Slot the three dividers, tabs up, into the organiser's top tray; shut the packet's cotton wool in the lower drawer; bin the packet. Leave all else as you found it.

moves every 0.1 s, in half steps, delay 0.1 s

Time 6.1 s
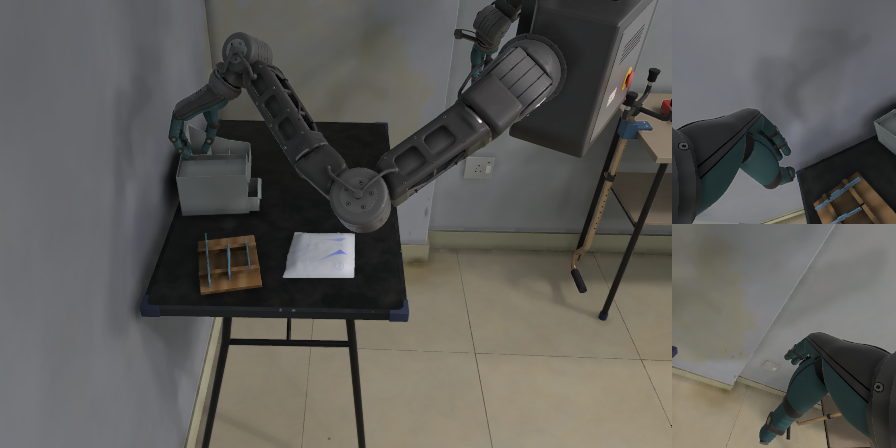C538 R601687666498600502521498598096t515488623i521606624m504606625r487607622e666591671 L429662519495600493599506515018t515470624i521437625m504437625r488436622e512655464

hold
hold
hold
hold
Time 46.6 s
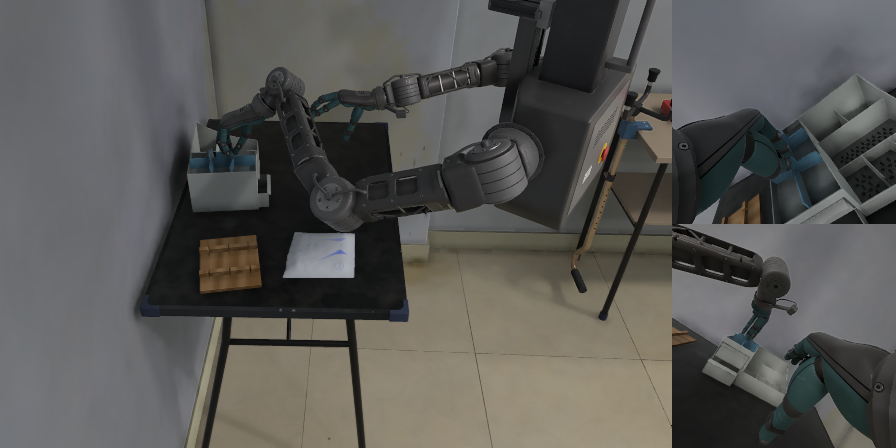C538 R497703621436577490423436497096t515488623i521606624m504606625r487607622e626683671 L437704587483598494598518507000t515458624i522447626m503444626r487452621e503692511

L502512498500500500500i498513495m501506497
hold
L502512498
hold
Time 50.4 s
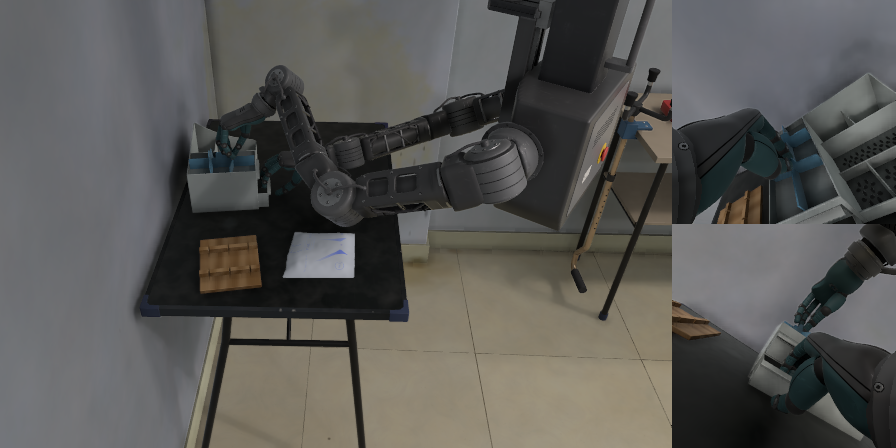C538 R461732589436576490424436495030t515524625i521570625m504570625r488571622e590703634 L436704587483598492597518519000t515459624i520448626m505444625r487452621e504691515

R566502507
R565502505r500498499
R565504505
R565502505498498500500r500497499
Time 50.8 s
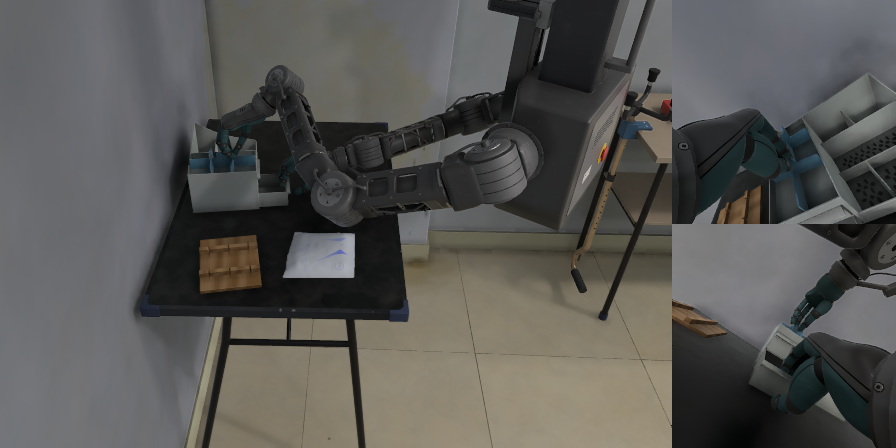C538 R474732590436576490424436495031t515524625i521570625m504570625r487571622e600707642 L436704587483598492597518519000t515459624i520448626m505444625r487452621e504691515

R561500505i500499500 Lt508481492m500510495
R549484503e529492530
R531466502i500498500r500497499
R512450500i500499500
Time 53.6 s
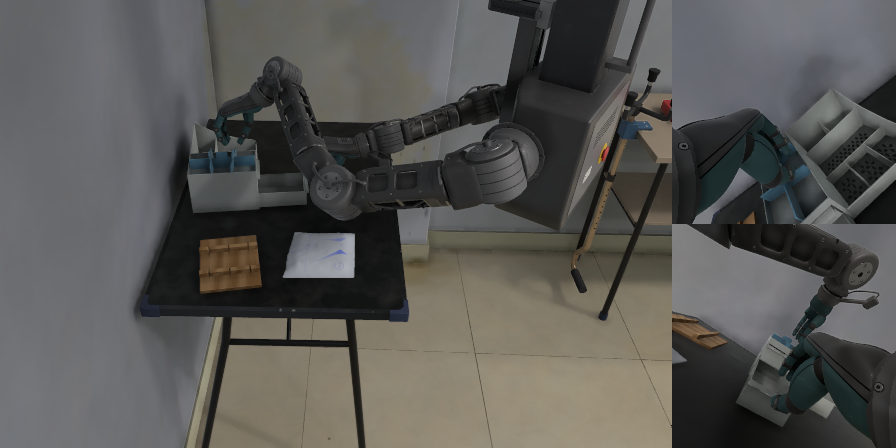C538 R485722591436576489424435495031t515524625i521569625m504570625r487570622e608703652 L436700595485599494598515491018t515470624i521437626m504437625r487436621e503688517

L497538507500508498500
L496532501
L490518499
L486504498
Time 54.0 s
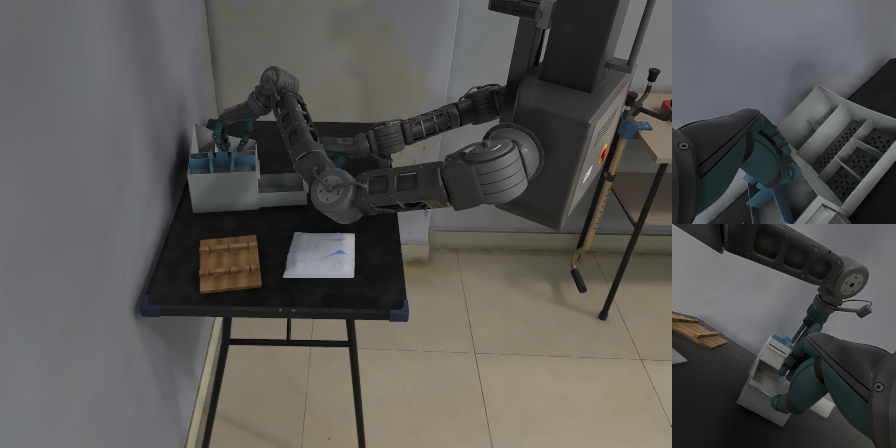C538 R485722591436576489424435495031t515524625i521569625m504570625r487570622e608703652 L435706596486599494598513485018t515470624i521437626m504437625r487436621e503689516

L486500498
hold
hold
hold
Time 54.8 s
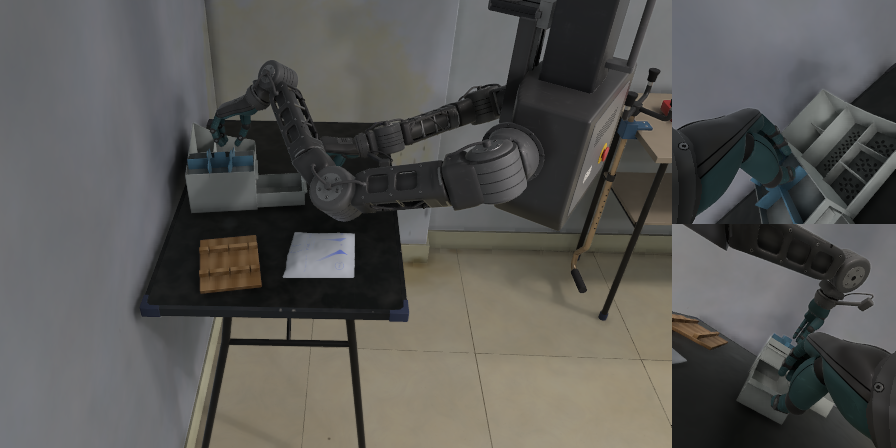C538 R485722591436576489424435495031t515524625i521569625m504570625r487570622e608703652 L435700595484599495598515485017t515469624i521437626m504437625r487436621e503688516

L537438464502508516500
L532458469502506514500e491502455
L520478483501504508500
hold
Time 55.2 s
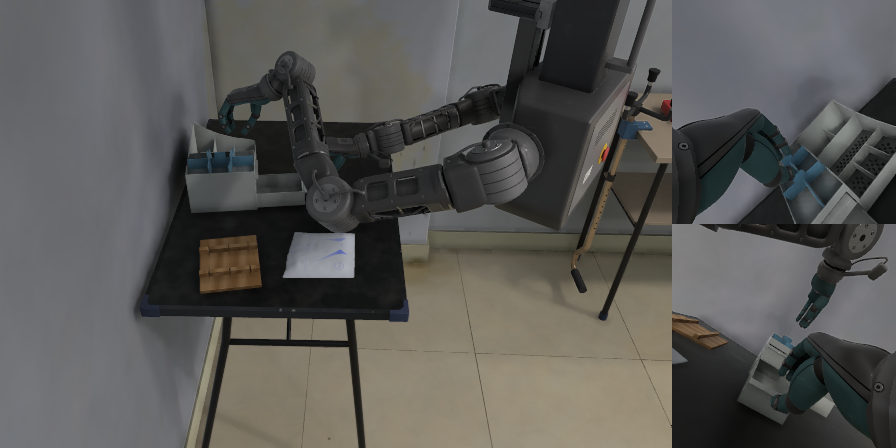C538 R485722591436576489424435495031t515524625i521569625m504570625r487570622e608703652 L441688589474596498595525481017t515469624i521437626m504437625r487436621e501688507

hold
hold
L501510492502492498500t500506500i500494500m500494501r500494500
L503522481503484495500t500518500i500482500m500482501r500484500
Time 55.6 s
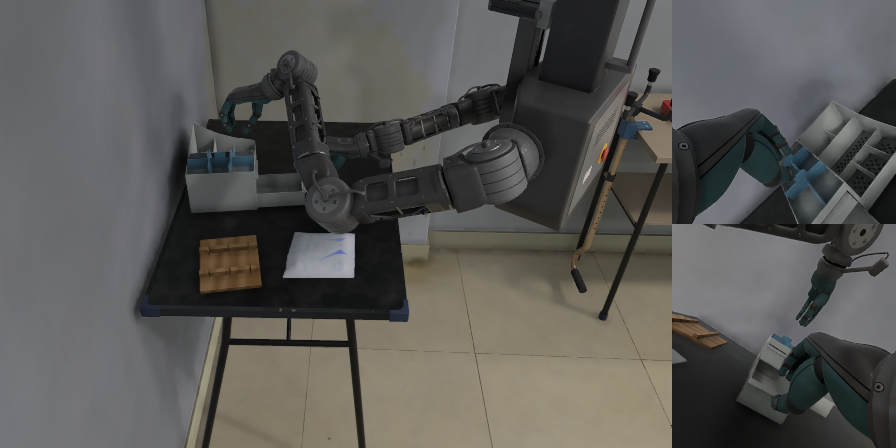C538 R485722591436576489424435495031t515524625i521569625m504570625r487570622e608703652 L442688588474596498595526481017t515469624i521437626m504437625r487436621e500688505

L504532475505478493500t500529500i500472500m500476501r500476501
L504534473505476493500t500524500i500477500m500480500
L504534473505478493500m500486499r500485500
L504534473505478493500
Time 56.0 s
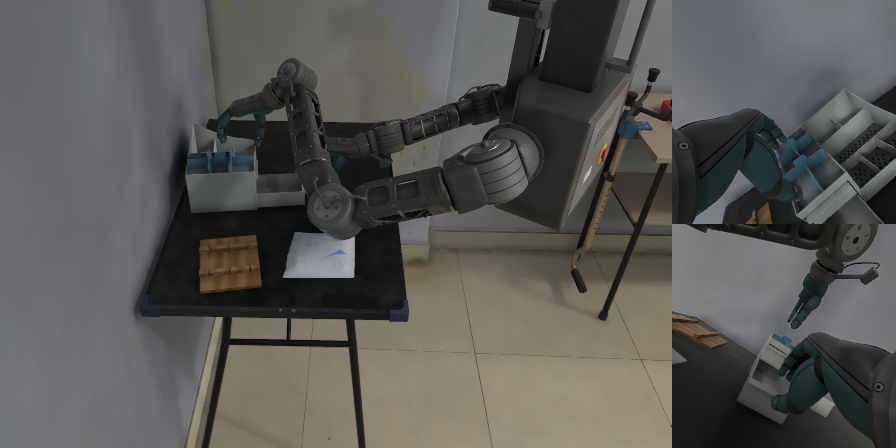C538 R485722591436576489424435495031t515524625i521569625m504570625r487570622e608703652 L443694583478598498598522497072t515497625i521409626m504412626r487412622e502691504

L504530475503480493500
L503524479503482495500
L503514490502490498500
L501506496
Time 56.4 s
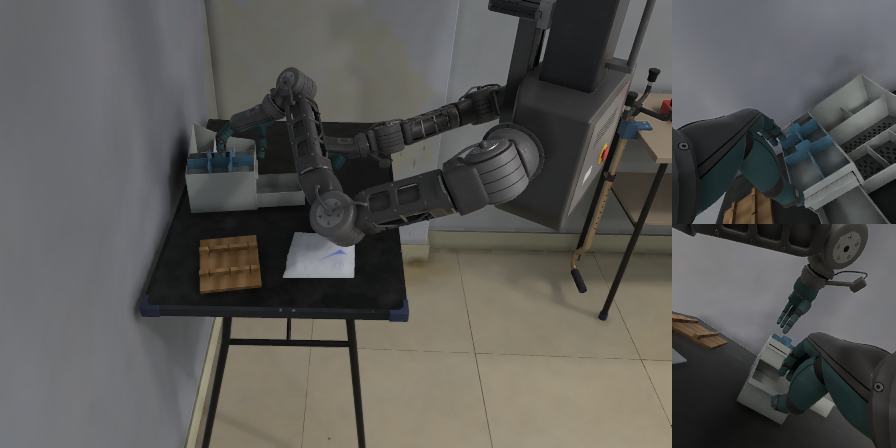C538 R485722591436576489424435495031t515524625i521569625m504570625r487570622e608703652 L444700579482598498598518511078t515500625i521407626m504407625r487406622e503695503

hold
hold
L500516500
L500534500
L500542500
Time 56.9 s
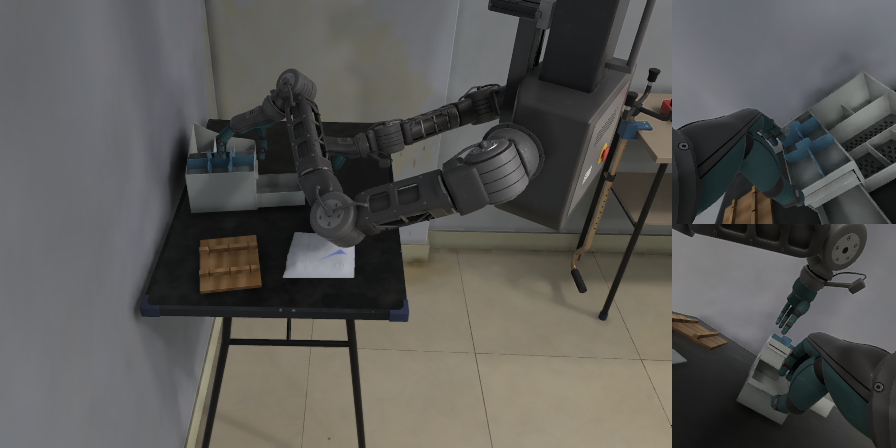C538 R485722591436576489424435495031t515524625i521569625m504570625r487570622e608703652 L444701578482598498598518511078t515500625i521407626m504407625r487406622e503695503

L500536500
L500522500
L500508500
hold
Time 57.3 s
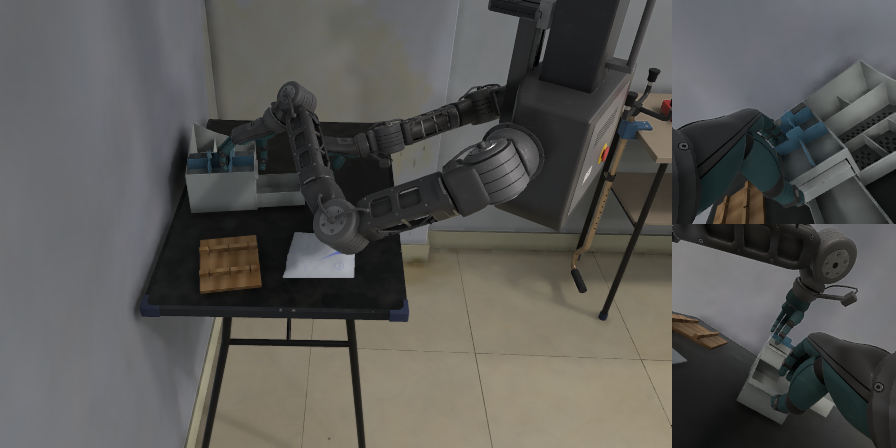C538 R485722591436576489424435495031t515524625i521569625m504570625r487570622e608703652 L444708578483598498598518511078t515500625i521407626m504407625r487406622e505699501

hold
Lt500489500i500510500m500511500r500510500
Lt500490501i499505500m500503500r500505500
Lt500498500i500501500m501500500
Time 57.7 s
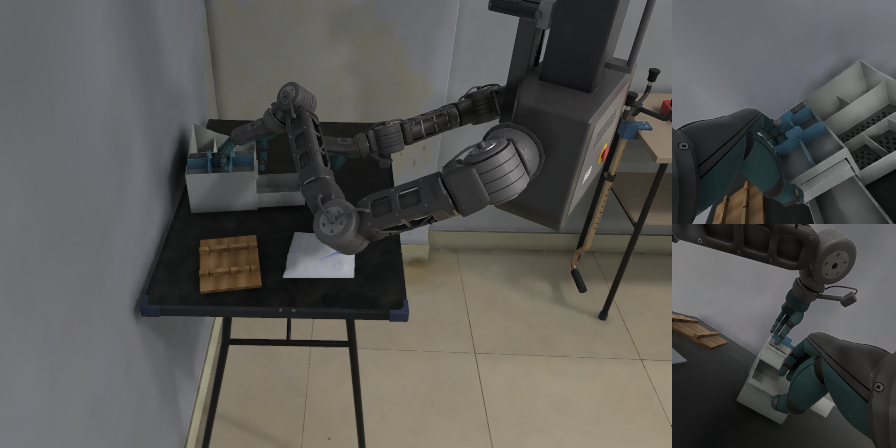C538 R485722591436576489424435495031t515524625i521569625m504570625r487570622e608703652 L444709578482598498598518511068t515494625i521412626m504411625r487411622e505699501

Lt500498500i500503500m500497500r500504500
Lt500500499i500503499m500498500
hold
Li500500499m500501500
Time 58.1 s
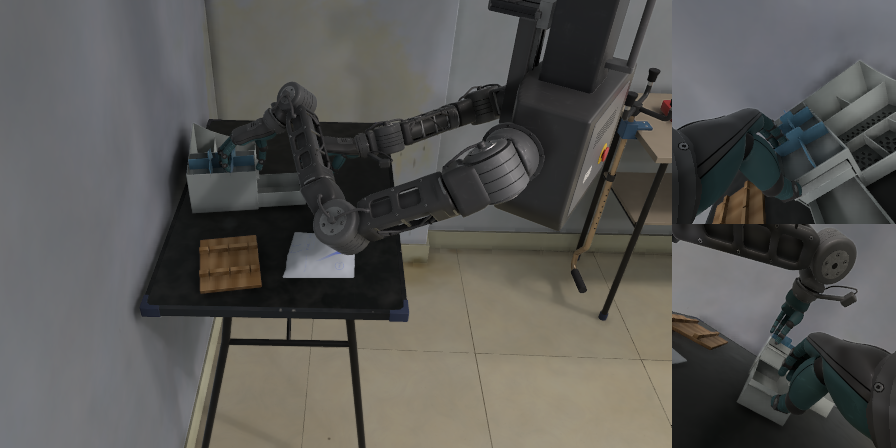C538 R485722591436576489424435495031t515524625i521569625m504570625r487570622e608703652 L444709578483598498598518511064t515491625i521414625m504409625r487416622e505699501

L500500500t501482499i500510500m500506500
Lt502465494i499519499m500511499
Lt503460490i499523497m500512498
Lt500506500i500500501m500502500
Lt501518501i500496500m500498501
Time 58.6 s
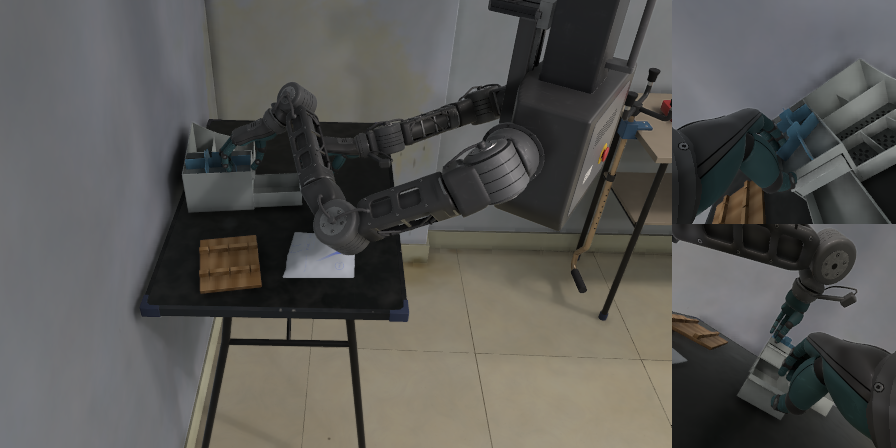C538 R485722591436576489424435495031t515524625i521569625m504570625r487570622e608703652 L444709578483598498598518511039t514474623i521421625m504419624r487417622e505699501

Lt501520501i500496500
Lt500509500
Lt500501500
Lt500497500i500501500
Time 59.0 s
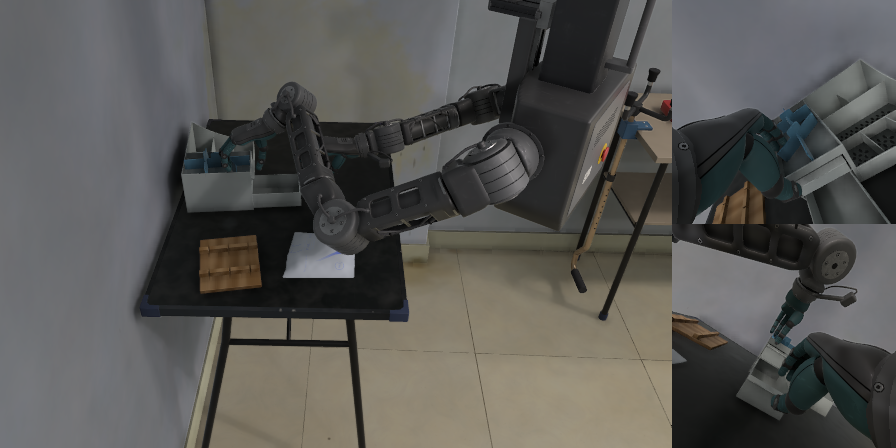C538 R485722591436576489424435495031t515524625i521569625m504570625r487570622e608703652 L444709578482598498598518511060t515493624i521417625m504417625r487417622e505699501

Lt500497500
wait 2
L493482497499502506500
L483468494499504510500
L467474493499504508500
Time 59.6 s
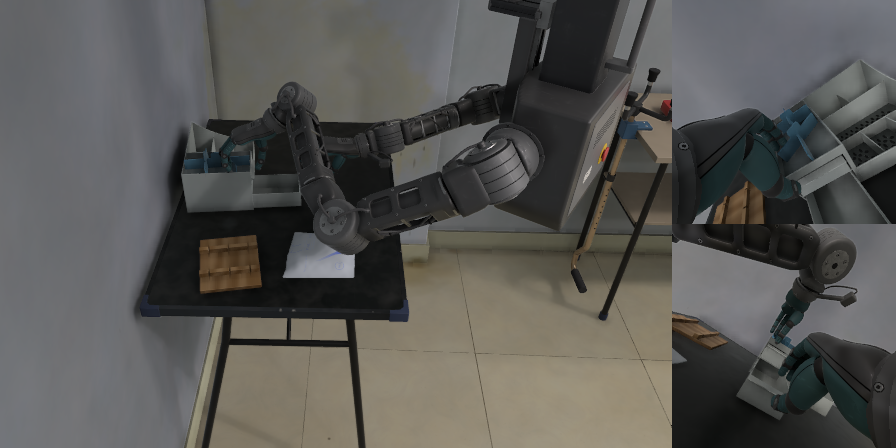C538 R485722591436576489424435495031t515524625i521569625m504570625r487570622e608703652 L444708578482598498598518511057t515490624i521417625m504417625r487417622e505698501

L452492493
L452502493e492484499
L463502495
L473500496
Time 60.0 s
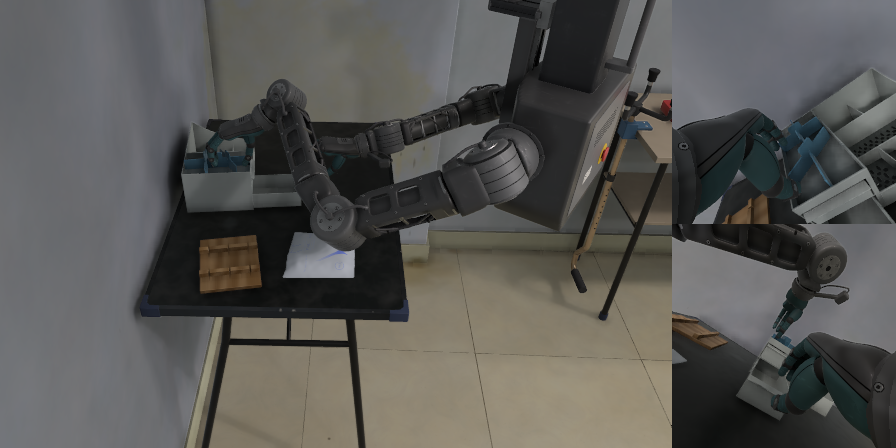C538 R485722591436576489424435495031t515524625i521569625m504570625r487570622e608703652 L435705577478597497597522509057t515490624i521417625m504417625r487417622e503695501

L480502499
L482502499
L482500499
L482498499
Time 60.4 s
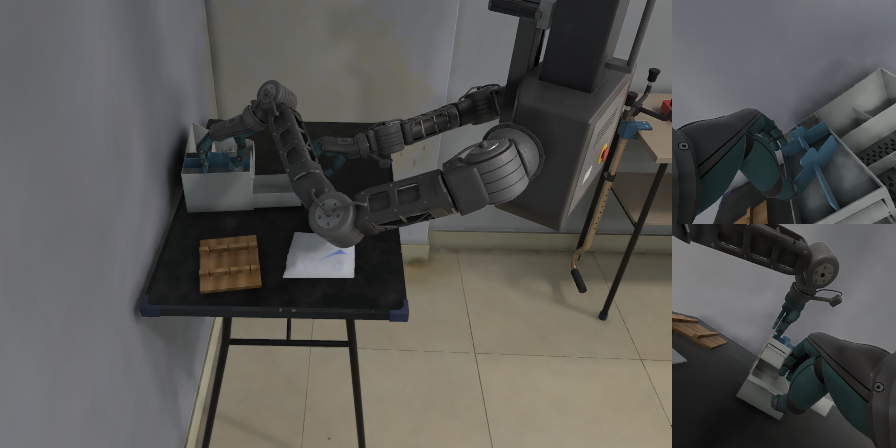C538 R485722591436576489424435495031t515524625i521569625m504570625r487570622e608703652 L430705576478597497597522509058t515490624i521417625m504417625r487417622e502694501

L482498499
L488500498
hold
hold
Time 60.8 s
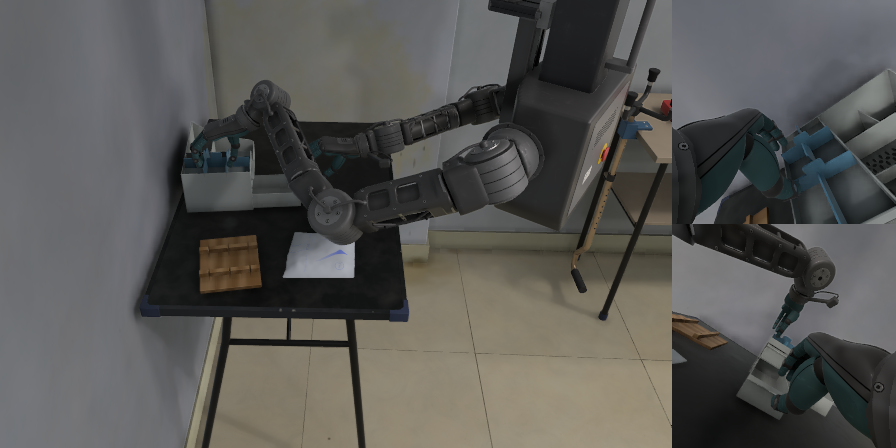C538 R485722591436576489424435495031t515524625i521569625m504570625r487570622e608703652 L427704576478597498597522509057t515490624i521417625m504417625r487417622e502693502

hold
R505474507500502498500t500495500i500505500m500505500r500506500 L506472501
R515452518499502496500t500493500i500507500m500507500r500508500 L514444500
R529450546501504492500 L527426502503508504500
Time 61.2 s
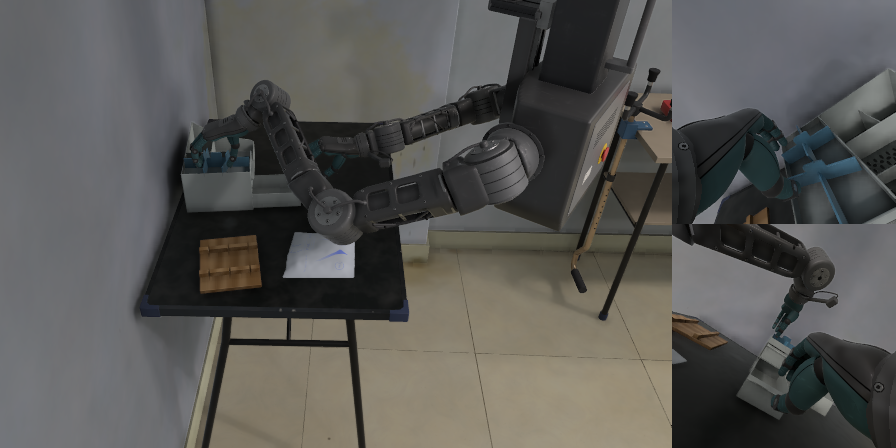C538 R486721592437577489423436495033t515523625i521571625m504571625r487571622e608703653 L427703576478597497597522509057t515490624i521417625m504417625r487417622e502692502

R543468573502506486500i500503500e537440557 L541430502503516508500
R551480586501506482500e549434562 L557456502506524511500
R553484587499508480500e554438555 L565484503506532513500
R553486587499508480500e557444546 L567498500506534515500
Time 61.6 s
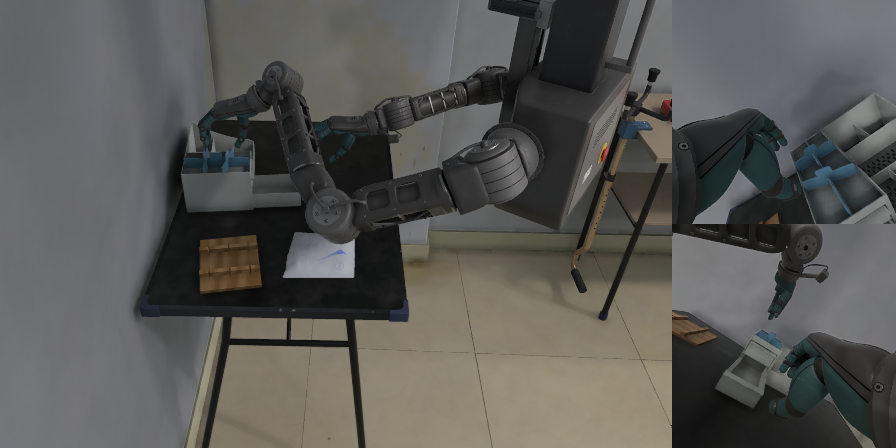C538 R493713602442581491419441497044t514517625i521576625m504577625r487577622e615691663 L433690576474596501596526502057t515490624i521417625m504417625r487417622e501691498

R553486587499508480500e559440542 L569498500508534515500
R551486590501508480500 L569498500508536515500
R551484590501508480500 L567500502508536515500e518510427
R551484588499506480500 L567500500506536515500
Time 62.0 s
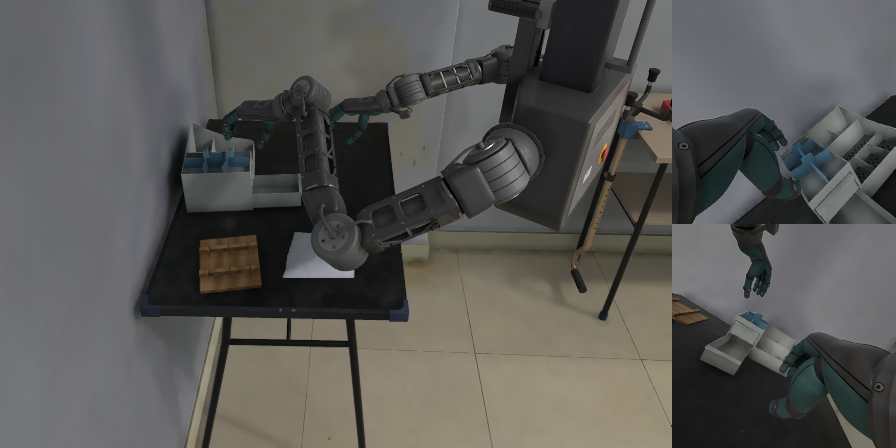C538 R505710623455589494411455503044t514517625i521576625m504577625r487577622e627679672 L449689577464592516589539478057t515490624i521417625m504417625r487417622e504697484

R551484586499506480500 L567500500506534515500
R551484586499508480500 L567500500508534515500
R548486582501508482500 L567500502508536515500
R540488569500506486500 L565498503509536517500
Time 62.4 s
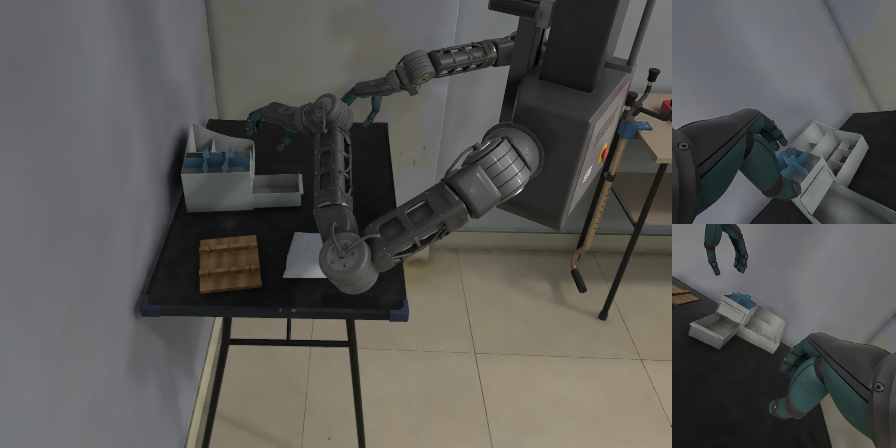C538 R517707641467594496406468507044t514517625i521576625m504577625r487577622e640670676 L463688578459586530576550459057t515490624i521417625m504417625r487417622e508697469

R529492550500504488500 L565498501509536517500
R516494528 L565500501508534515500
L561500501506534515500
L553500500506528513500
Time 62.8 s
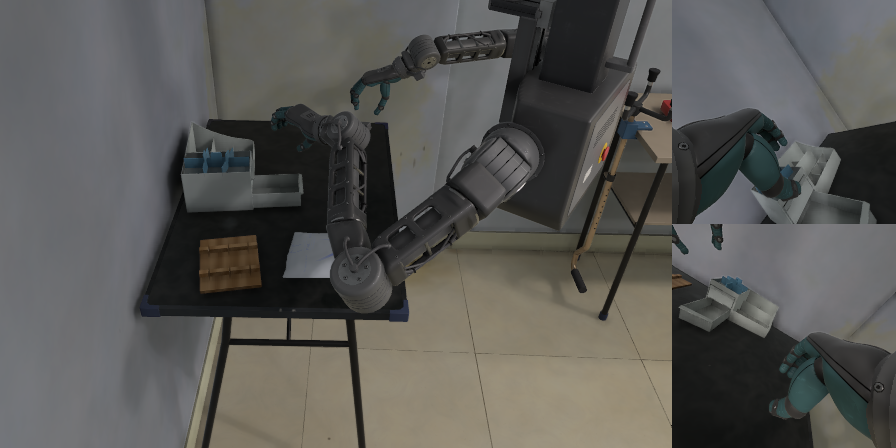C538 R524705652475597497404476510044t514517625i521576625m504577625r487577622e646666677 L477688579459579545557561445057t515490624i521417625m504417625r487417622e514695456

R498500500 L540500500505522509500
L522500501503512504500
hold
hold
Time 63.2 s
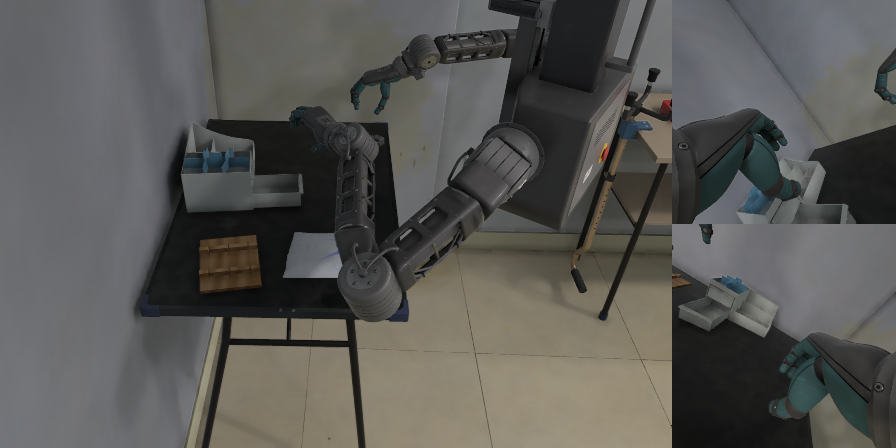C538 R524705652475597497404476510044t514517625i521576625m504577625r487577622e646666677 L485688579461575554543567439057t515490624i521417625m504417625r487417622e516692449

hold
hold
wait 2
R498500500
hold
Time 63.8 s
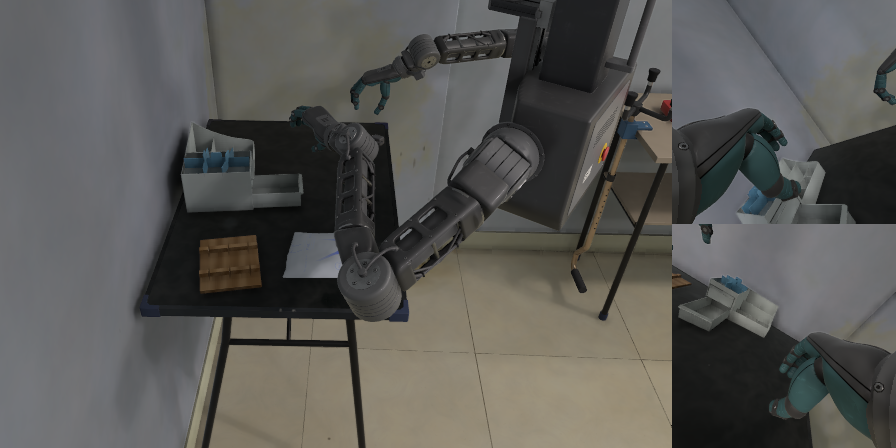C538 R524705652475597497404476510044t514517625i521576625m504577625r487577622e646666677 L485688579461575554543567439057t515490624i521417625m504417625r487417622e516692449

hold
hold
B499502501
B495508504
B489516507
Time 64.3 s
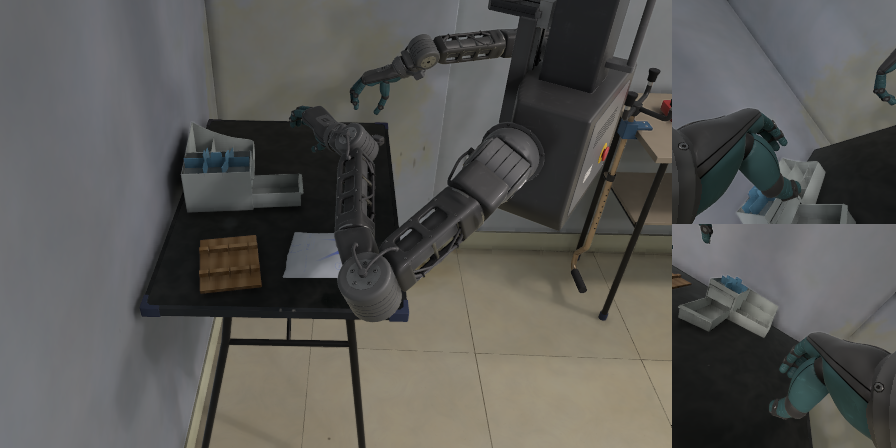C538 R523705652475597497404476510044t514517625i521576625m504577625r487577622e646666677 L485688579461575554543567439057t515490624i521417625m504417625r487417622e516692449

B483525511
B477534515
B473541519
B470547521
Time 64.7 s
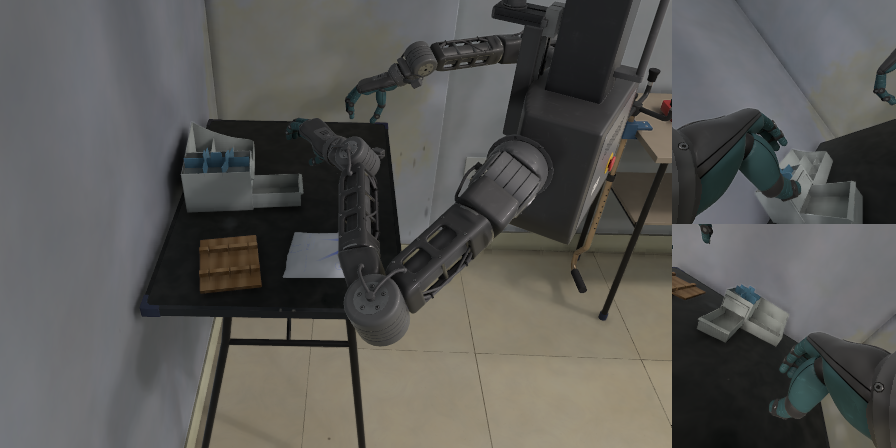C538 R519705635475597496403476506044t514517625i521576625m504577625r487577622e642666666 L484688560459575553545567441057t515490624i521417625m504417625r487417622e519692435

B467553523
B465557525
B465560526
B466562527
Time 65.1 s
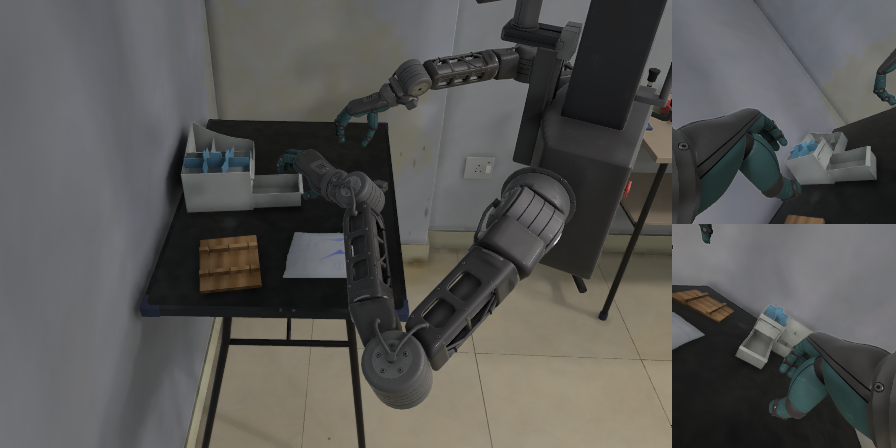C538 R512705601476597495403476500044t514517625i521576625m504577625r487577622e632666642 L481688524456575550549567444057t515490624i521417625m504417625r487417622e525692403

B468562527
B470561526
B472558524
B475554522
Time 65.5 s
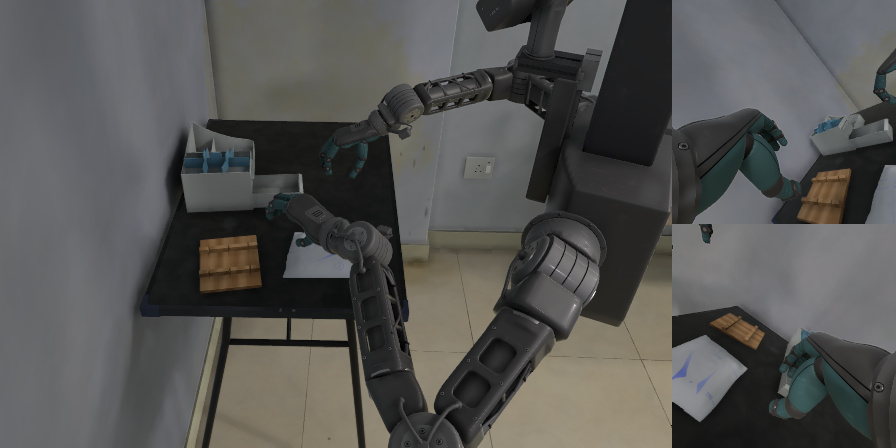C538 R503705563476597493403476492044t514517625i521576625m504577625r487577622e621666613 L479688484452575546553567448057t515490624i521417625m504417625r487417622e533692367

B479548520
B483540517
B487532513
B492523509
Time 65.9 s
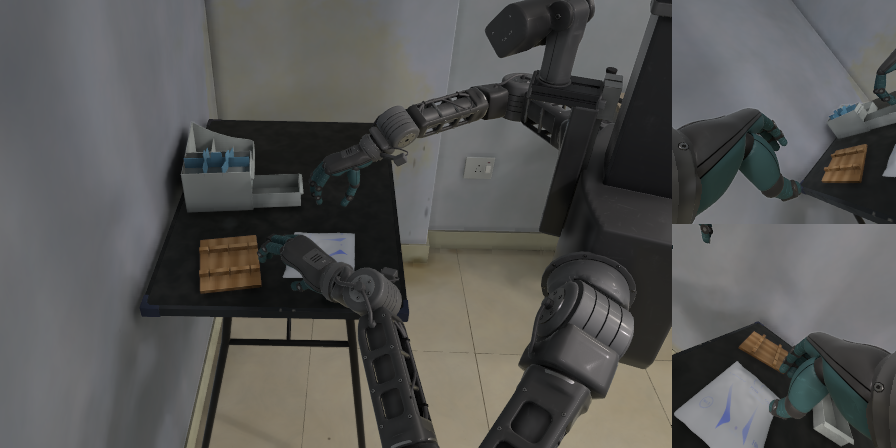C538 R499705537477597491404476488044t514517625i521576625m504577625r487577622e612666591 L479688457450575544556567451057t515490624i521417625m504417625r487417622e539692339

B495514505
hold
hold
hold
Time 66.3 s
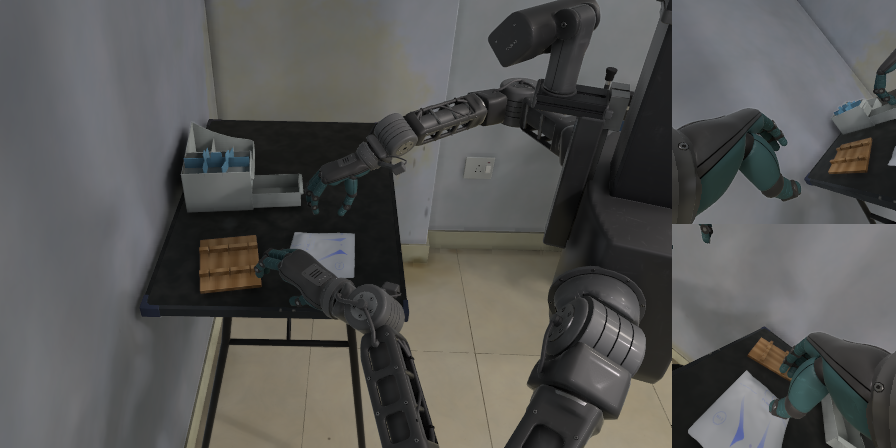C538 R497705528477597491404476486044t514517625i521576625m504577625r487577622e610666583 L478688448449575543557567452057t515490624i521417625m504417625r487417622e541692330

hold
hold
hold
hold
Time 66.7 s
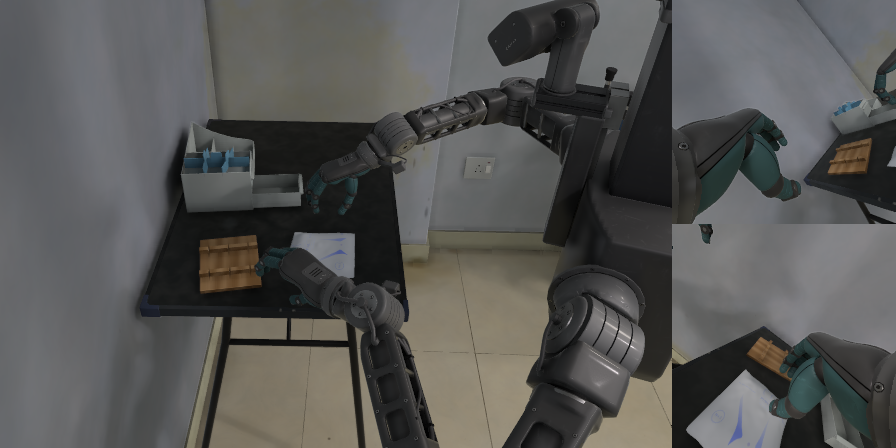C538 R497705529477597491404476486044t514517625i521576625m504577625r487577622e610666583 L478688448449575543557567452057t515490624i521417625m504417625r487417622e541692331

hold
hold
R492524499501502492500 L513518504505504503500t500496500i500503500m500504500r500504500
R484550498502504484500 L525540508507508507500t500497500i500504500r500506500
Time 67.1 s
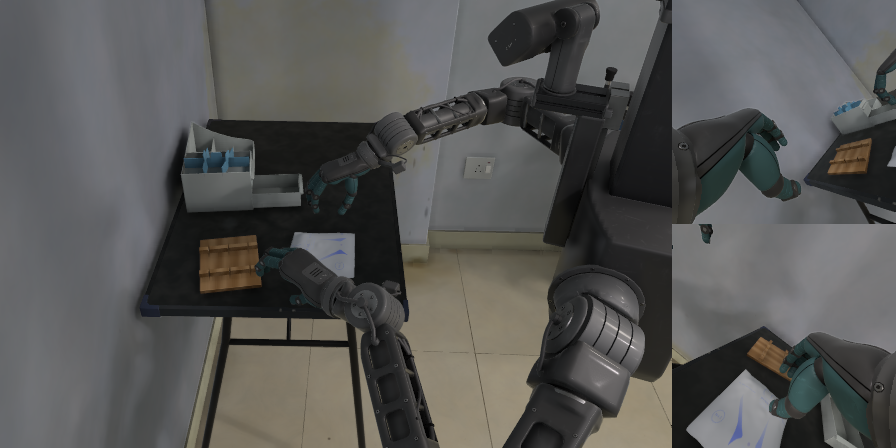C538 R497705529477597491404476486044t514517625i521576625m504577625r487577622e610666583 L479688449449574543557567452057t515489624i521418625m504417625r487417622e541692331

R479572497505506477500 L538558513512512510500t501488499i500507499r500506500
R478580499504506475500 L545566516514516514500t500496500i500504500m500504500r500504500
R482576499503504479500 L547572515514516514500t500496500i500505500m500505500r500506500
R490566499502502488500 L545570516514516514500t499497500i500504500m500505500
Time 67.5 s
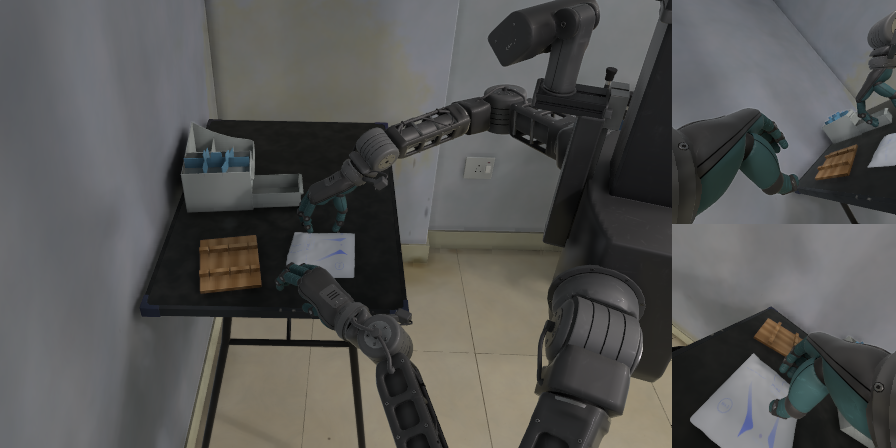C538 R493720529493600494401492489044t514517625i521576625m504577625r487577622e601670580 L487700452448566554546575453043t515481624i521424625m504423625r487423622e550699329

R496554501501502494500e487512492 L538558513512512510500t500499500i500501500m500502500
R500546502 L530542510507508507500t501482496i500510498m500505498
R498540500 L513522504505504505500t500498500i500501500m500502500
R498536498 Lt501489498i500506499m500504499
